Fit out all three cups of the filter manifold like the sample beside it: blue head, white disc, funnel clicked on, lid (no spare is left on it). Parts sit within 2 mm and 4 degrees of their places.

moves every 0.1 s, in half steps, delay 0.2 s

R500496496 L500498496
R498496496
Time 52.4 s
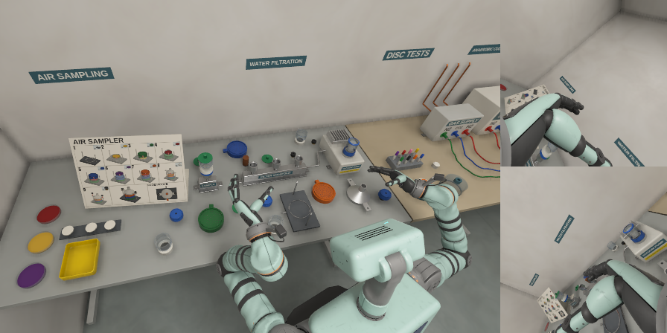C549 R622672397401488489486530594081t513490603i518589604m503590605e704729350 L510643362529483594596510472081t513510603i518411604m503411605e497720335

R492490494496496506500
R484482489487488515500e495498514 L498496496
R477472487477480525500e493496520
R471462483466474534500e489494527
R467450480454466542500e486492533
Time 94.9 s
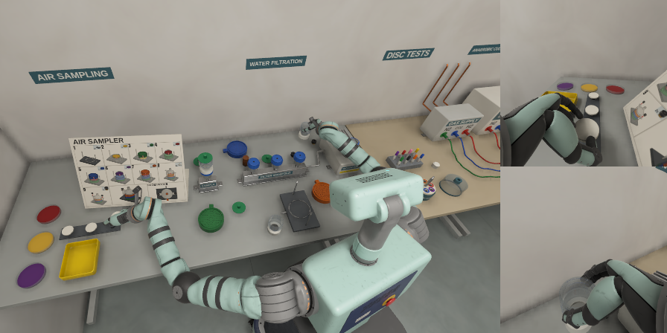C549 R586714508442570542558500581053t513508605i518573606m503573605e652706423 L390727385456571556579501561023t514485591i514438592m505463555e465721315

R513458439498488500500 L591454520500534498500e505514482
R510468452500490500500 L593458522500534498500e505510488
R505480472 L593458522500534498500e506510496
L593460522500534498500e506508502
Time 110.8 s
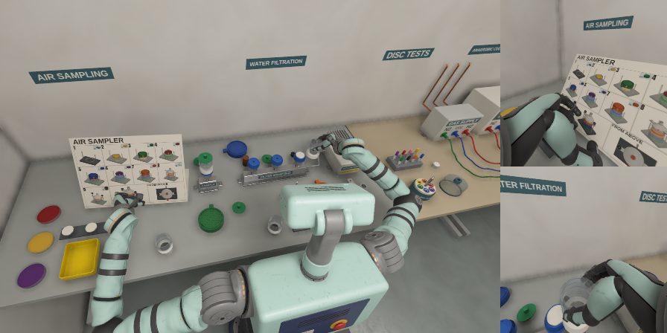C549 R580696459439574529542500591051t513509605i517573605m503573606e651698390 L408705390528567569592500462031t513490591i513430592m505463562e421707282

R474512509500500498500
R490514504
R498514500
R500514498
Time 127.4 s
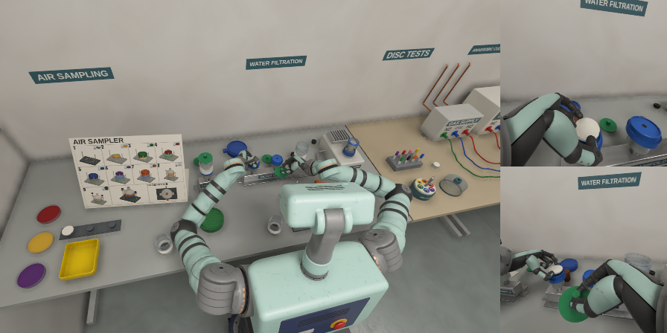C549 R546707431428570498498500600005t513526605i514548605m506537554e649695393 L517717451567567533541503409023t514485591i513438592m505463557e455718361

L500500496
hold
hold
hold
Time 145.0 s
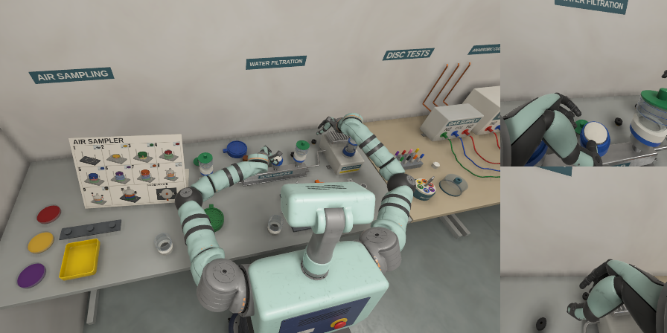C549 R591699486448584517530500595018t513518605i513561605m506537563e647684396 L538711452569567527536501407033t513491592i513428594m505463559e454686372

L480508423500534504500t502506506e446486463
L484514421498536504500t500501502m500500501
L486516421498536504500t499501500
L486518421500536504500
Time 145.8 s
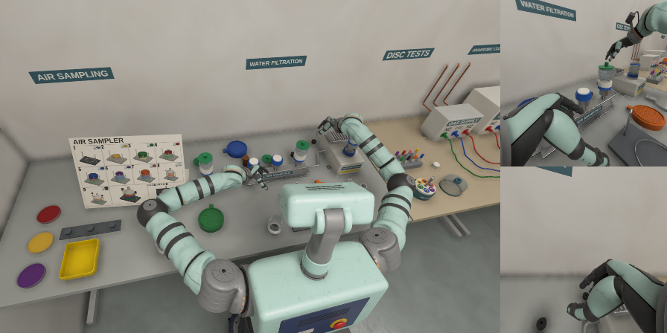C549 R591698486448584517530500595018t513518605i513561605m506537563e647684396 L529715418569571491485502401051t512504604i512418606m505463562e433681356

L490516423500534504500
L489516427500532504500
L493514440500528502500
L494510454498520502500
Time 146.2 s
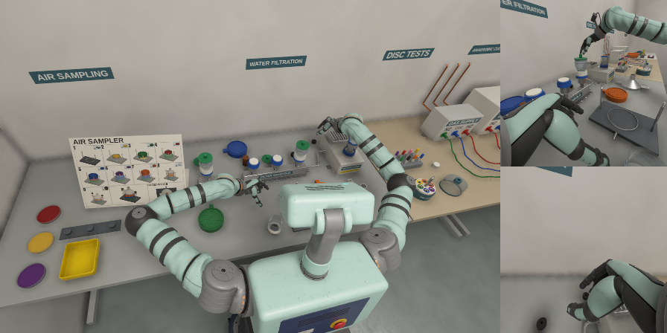C549 R591698486448584517530500595018t513518605i513561605m506537563e647684396 L526720401562574474461501408051t512504604i512418606m505463562e428682349

L497504474498512502500
L500500490
hold
hold
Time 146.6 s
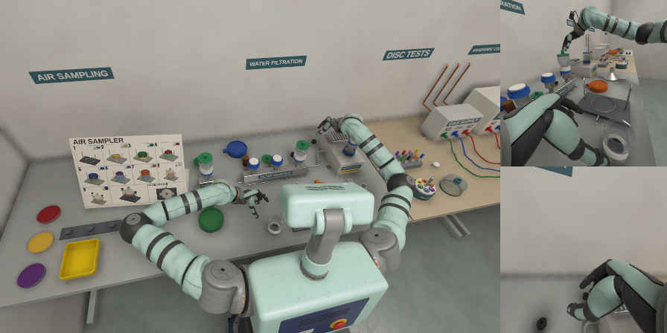C549 R591698486448584517530500595018t513518605i513561605m506537563e647684396 L525722393558574466449500414051t512504604i512418606m505463562e426684347

hold
hold
hold
L500498498
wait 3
Li501499499m500500503
Lt501503500i502496500m499496519
Lt501505500i504494499m498476537
Lt500506499i504494499m498456537
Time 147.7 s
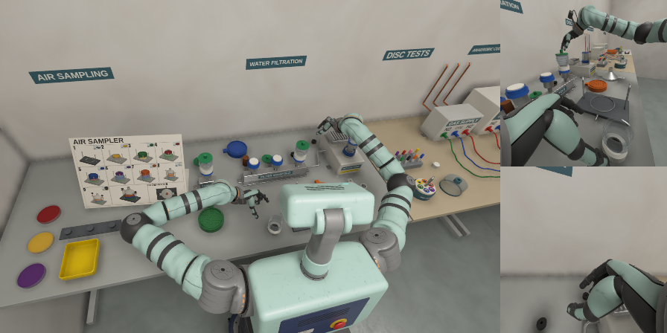C549 R591698486448584517531500595018t513518605i513561605m506537563e647684396 L525722393557574466449500414052t512505604i513417605m505464568e427684347

Lt500504499m499455523
Lm500467507
Li501499500m500483501
hold
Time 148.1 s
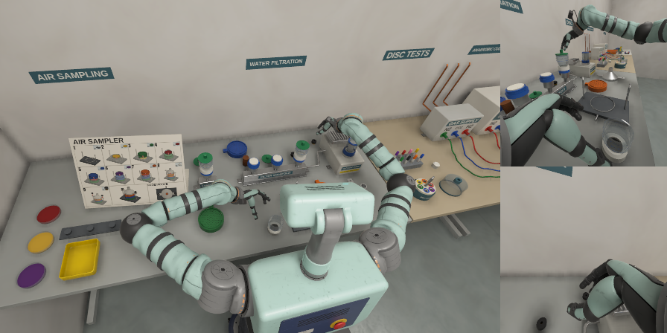C549 R591698486448584517531500595018t513518605i513561605m506537563e647684396 L525722393557574466449500414081t513510603i517411604m503418605e427684347

L504500496t500498501i500507501m500504500
L519512487t500493501i500505501m500504500
L535524478500500498500t500496501i500505501m500504500
L543530474t500495501i500502500m500503500
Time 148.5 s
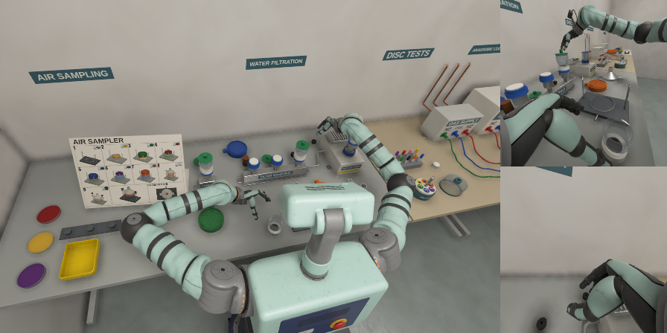C549 R591698486448584517531500595018t513518605i513561605m506537563e647684396 L527724392557574466449500414081t513509604i518416605m503415605e427684348

L543532474
L537528478t500500501m500501500
L529522479t500495502i500504501m500502500
L521516483t500498500i500505500m500505500
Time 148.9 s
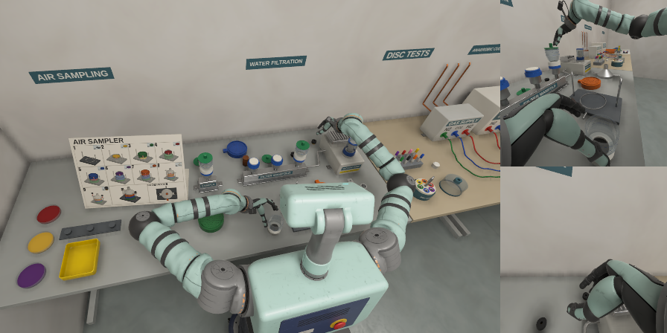C549 R591698486448584517531500595018t513518605i513561605m506537563e647684396 L536731387558574466449500414075t513504605i518418605m503417605e431690352

L515510489t500498499
Lm500505500
L502498496t500498499i500504500m500505500
L500498496502500500500t500496500i500505500m500505500
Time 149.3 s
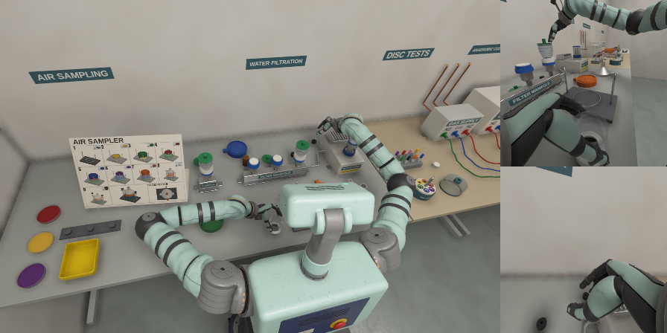C549 R591698486448584517530500595018t513518605i513561605m506537563e647684396 L539734385558574466449500414066t513501605i517423605m503422605e433694354

Lt500495500m500505500
Lt500495500i500504500m500505500
L500496498t500495500i500505500m500505500
Lt499500500m500501500
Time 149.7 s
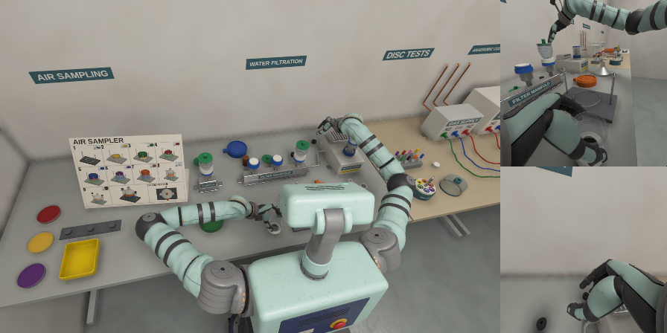C549 R591698486448584517531500595018t513518605i513561605m506537563e647684396 L539734385558574466449501414057t513497605i517428605m503428605e433694354

Lt500496500i500501500
Lt500490500i500504500m500502499
Lt501484499i500507499m500504499
L498494498t501480499i500511499m500506499
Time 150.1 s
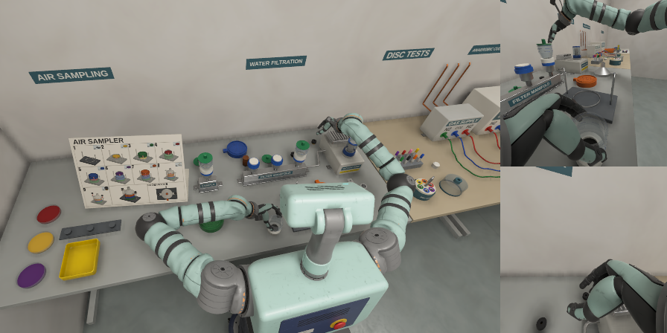C549 R591698486448584517531500595018t513518605i513561605m506537563e647684396 L539734385558574466449500414055t512496604i517429605m503428605e433694354

L498476498500496500500t502468495i500520497m500511498
L498456500500492500500t504458489i499527494m501515497
L495436512500484500500t504458489i499528494m501516497
L493424530500476500500t504456487i499530493m501518496
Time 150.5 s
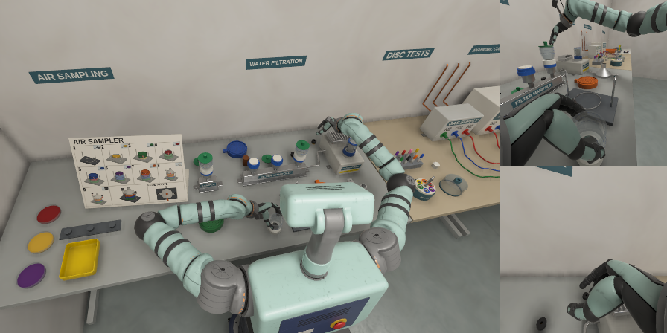C549 R591698486448584517530500595018t513518605i513561605m506537563e647684396 L539729386559574468452500412052t513494605i518430605m503429605e432691354

L488426545500470500500
L485432559500468500500
L483438569500470500500
L480444573500470500500
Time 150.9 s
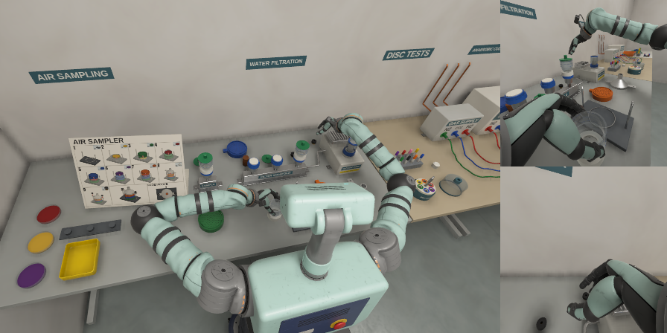C549 R591698486448584517531500595018t513518605i513561605m506537563e647684396 L537713396564574481471500404051t513493605i518431605m504429605e432682355

L480450577500468500500
L480452579502468500500
L480458581502468500500
L480464581502468500500
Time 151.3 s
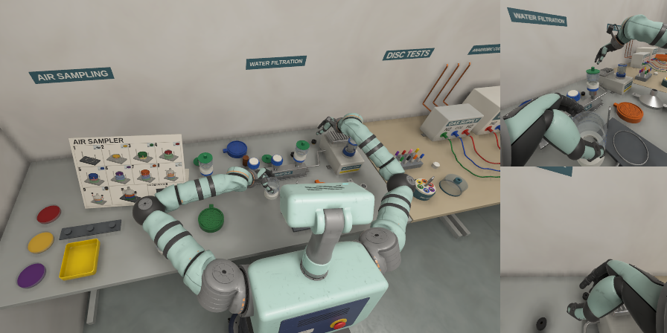C549 R591698486448584517531500595018t513518605i513561605m506537563e647684396 L532702415567574496495499400051t513493605i518430605m504429605e436675358

L478470583502468500500e529480525
L478476585502468500500
L480482581500470500500
L482488573500474500500
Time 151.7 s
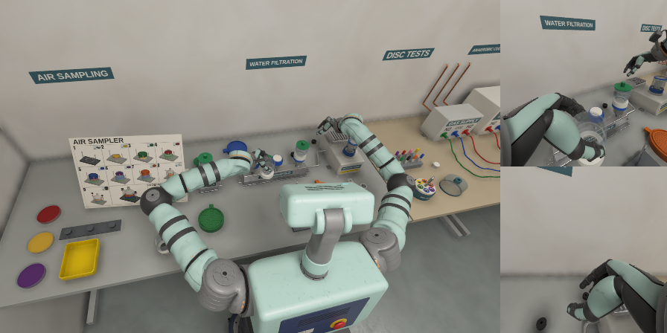C549 R591699486448584517531500595018t513518605i513561605m506537563e647684396 L528696434566574512519500402051t513493605i518430605m504429605e442670364

L485494557502478502500
L488496541502482502500
L493498522t505456486
hold
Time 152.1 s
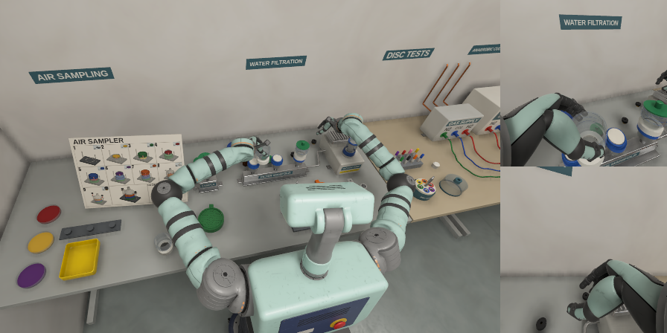C549 R591699486448584517531500595018t513518605i513561605m506537563e647684396 L525694449563574523535499406051t513493605i518430605m504429605e448670368

L498498498
hold
L502498498
L522500505500500502500
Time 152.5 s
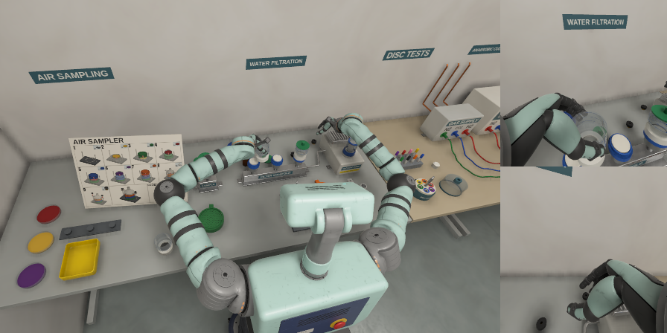C549 R591698486448584517531500595018t513518605i513561605m506537563e647684396 L524694450562574524536500407051t514493605i518430605m504429605e448670369

L543502514500500504500
L559504521500500504500
L563504523500498504500
L555508519500498506500
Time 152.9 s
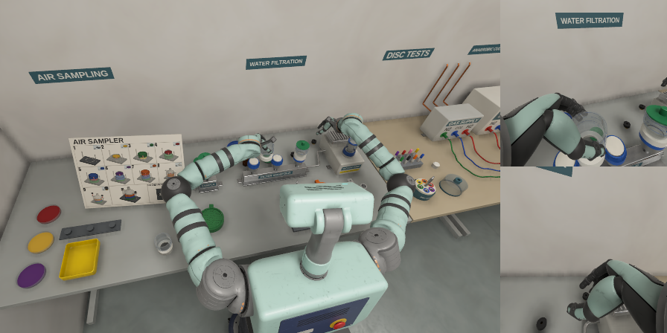C549 R591698486448584517531500595018t513518605i513561605m506537563e647684396 L533695453561576523536500407051t514493605i518430605m504429605e457670374

L543510514
L528512507502500502500
L514512503
L504512500
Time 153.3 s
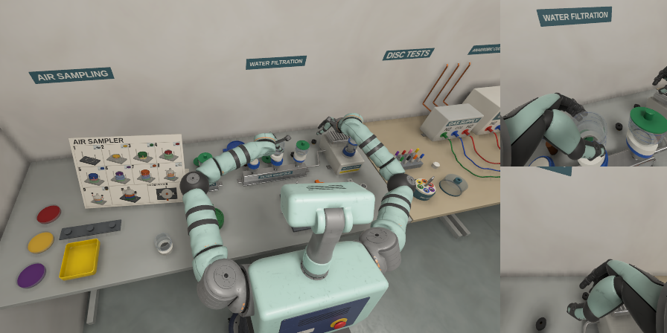C549 R591699486448584517531500595018t513518605i513561605m506537563e647684396 L543699457558578523536501407051t514493605i518430605m504429605e467671378

L500514496
L498516496
L498516496
L498518496e502508500
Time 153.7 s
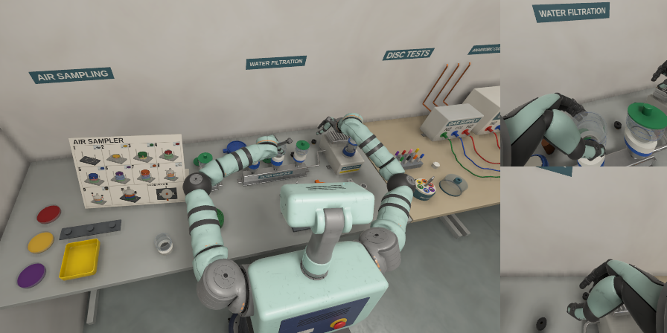C549 R591698486448584517530500595018t513518605i513561605m506537563e647684396 L544702457558578524536501407051t514493605i518430605m504429605e468673379

L498522498
L498522496
L498528498t500457486i498530492
L500530500
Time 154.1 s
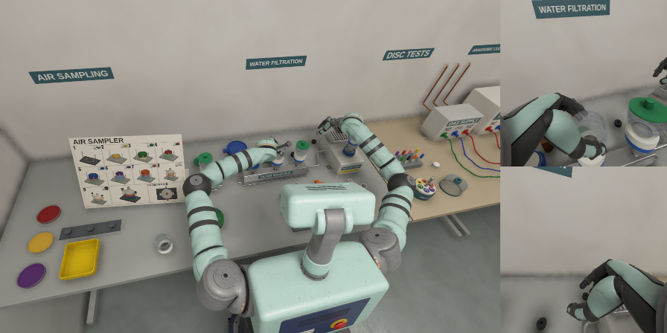C549 R591698485448584517531499595018t513518605i513561605m506537563e647684396 L544705457558577525536502407051t517492605i519430605m504429605e468674378

L502532500
hold
L502528500t499458487i498530493m499517497
L502516502
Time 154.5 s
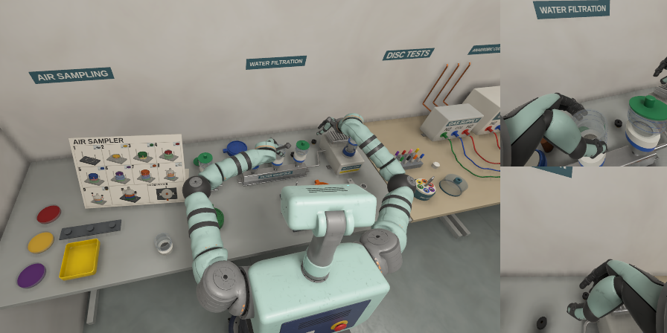C549 R591698485448584517531500595018t513518605i513561605m506537563e647684396 L543706457559577525536503407051t519492604i519429605m505429605e467675378

L502502500
L502492500
L502486500496500500500
L500486496
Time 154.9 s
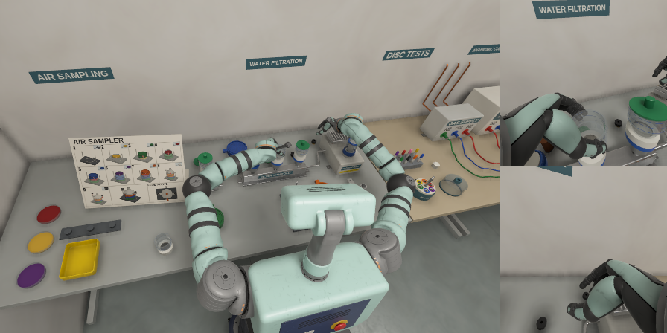C549 R591699486448584517531500595018t513518605i513561605m506537563e647684396 L544705457558578524536502407051t517492605i518429605m503429605e468674379

hold
hold
hold
hold
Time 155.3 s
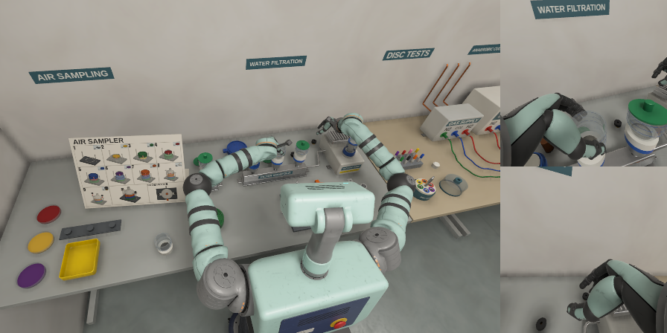C549 R591698486448584517530500595018t513518605i513561605m506537563e647684396 L544704457558578523536501407051t515492605i517429605m503429605e468673379

Lt503457486m501518496
L498500498t501477496i500516498m500509498
L498504496t499500500i500501500m500501500
L498504496t500501500i500499500m500499500
Lt500501500i500498500m500498500
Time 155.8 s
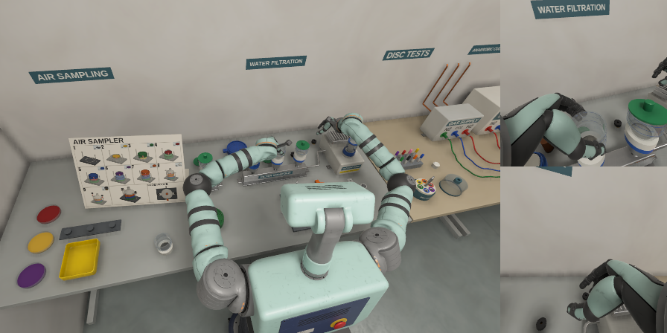C549 R591698486448584517530500595018t513518605i513561605m506537563e647684396 L544704457558578523536501407053t515494604i517429605m503428605e468674379

Lt501500500i500498500m500498500
Lt501501500i500497500m500497500
Lt500508499i500492500m500492500
Lt499511499i500489500m501488500
L494482496t498508500i500492500m501492500
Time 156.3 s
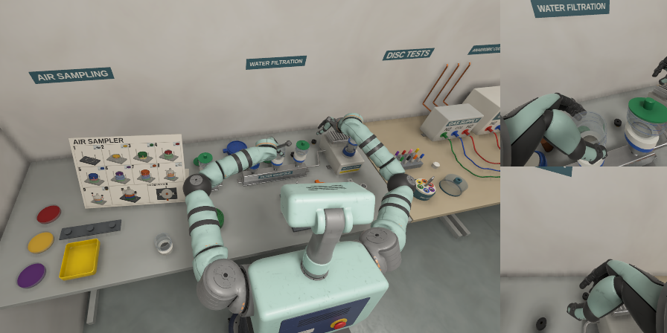C549 R591698486448584517531500595018t513518605i513561605m506537563e647684396 L544705457558578523536501407059t515496604i517425605m503425605e468674379

L488456493t498503501i500498500m501497500
L483436489502500496500t499499501m500502500
L479426487502500492500m500502500
L473428487505500486500e469474484
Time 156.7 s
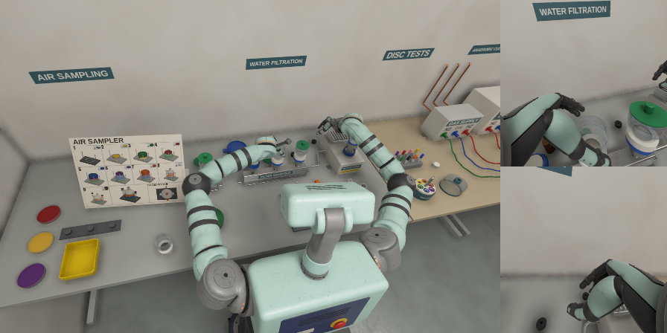C549 R591698486448584517530500595018t513518605i513561605m506537563e647684396 L542699457559578523536501407077t513506604i517417605m504416605e466670378

L467436484505500484500
L469446484505500484500
L475458489505500488500
L484474491502500492500
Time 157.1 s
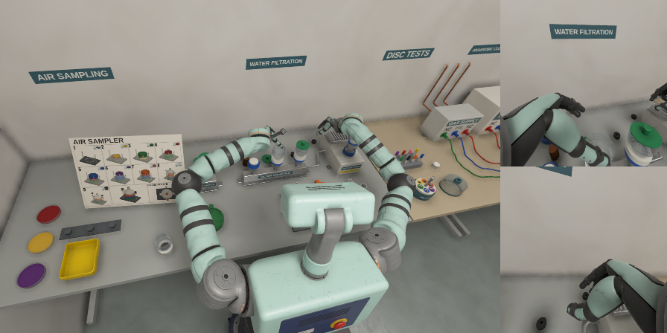C549 R591698486448584517530500595018t513518605i513561605m506537563e647684396 L537684454566571526536500407074t513504605i517418605m504418605e458665374

hold
L498496496
hold
hold
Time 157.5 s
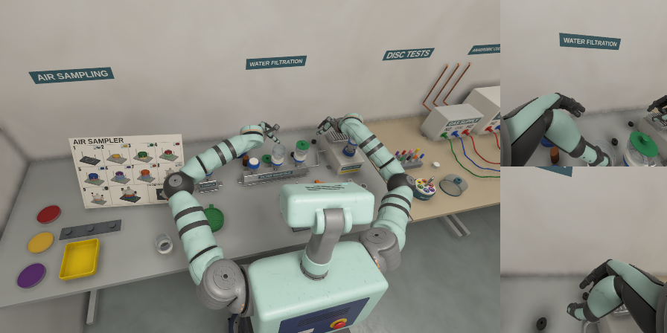C549 R591698486448584517531500595018t513518605i513561605m506537563e647684396 L534680453569567527536500407074t513504605i517418605m504418605e455665372

hold
hold
hold
L498496496
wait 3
B500500503
B500500511
B500500523
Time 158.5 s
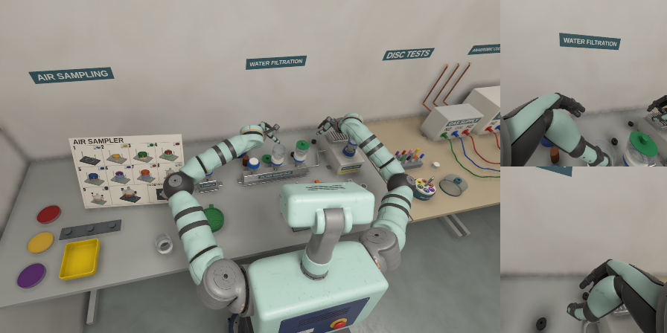C549 R591698486448584517530500595018t513518605i513561605m506537563e647684396 L533679453569567527537500407074t513504605i517418605m504418605e455665372

B500500536
B500500547
B500500555
B500500562
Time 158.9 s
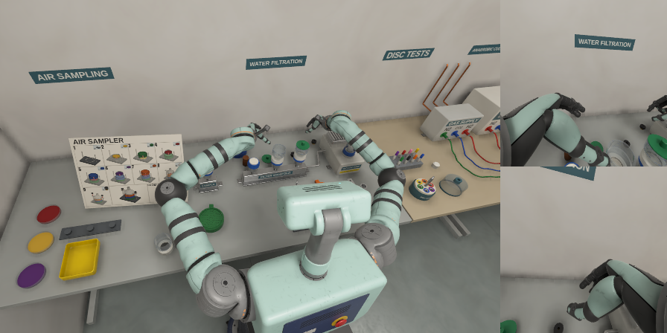C549 R571699489446584511520500598018t513518605i513561605m506537563e636684406 L518680450566567534546500411074t513504605i517418605m504418605e448665361

B500499569
B500499573
B501500574
B501500574
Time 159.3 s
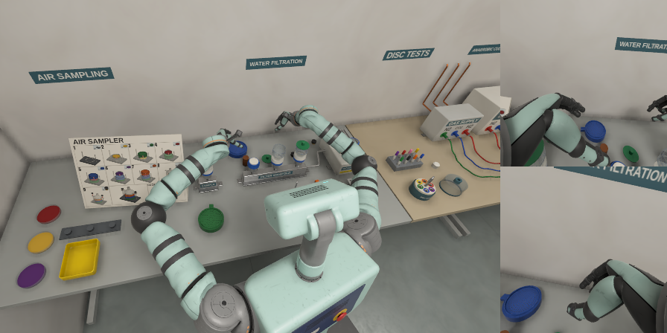C549 R532698489445584500499500600018t513518605i513561605m506537563e613684421 L487680440558567547564500423074t513504605i517418605m504418605e438665338

B500500572
B500500567
B500500560
L502496496 B500499551
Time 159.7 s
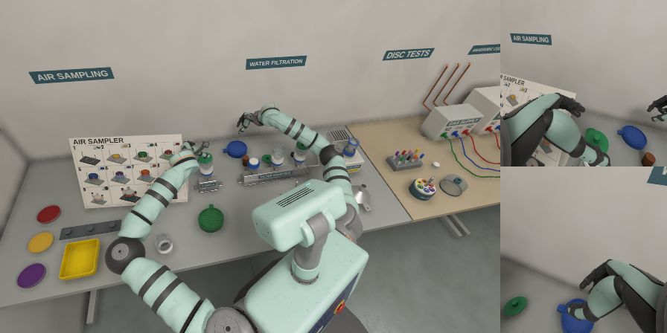C549 R490699480447584488477500597018t513518605i513561605m506537563e585684432 L458680422546567559579500439074t513504605i517418605m504418605e432665312

B500499541
B500500530
B500500519
hold
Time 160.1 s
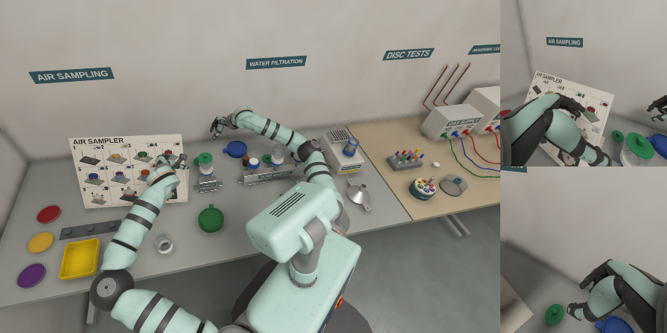C549 R468698470449584481465500594018t513518605i513561605m506537563e567684435 L443680409538567564586500450074t513504605i517418605m504418605e432665297

hold
B500500500
Re498488500
Re500468502
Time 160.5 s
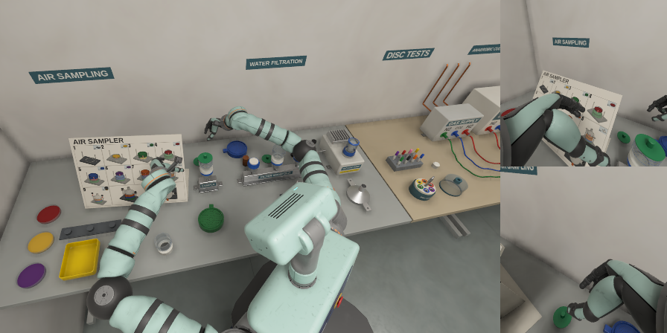C549 R465698469449584480463500593018t513518605i513561605m506537563e565684435 L441680407537567565587500451074t513504605i517418605m504418605e432665295

Re506456500
R500496496e502454500
Re500456498
Re498456496
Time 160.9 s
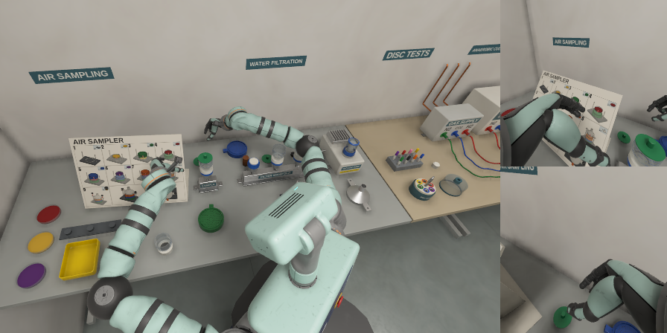C549 R465698469449584480463500593018t513518605i513561605m506537563e568675435 L441679407537567565587500451074t513504605i517418605m504418605e432665295

Re498456494
hold
hold
hold
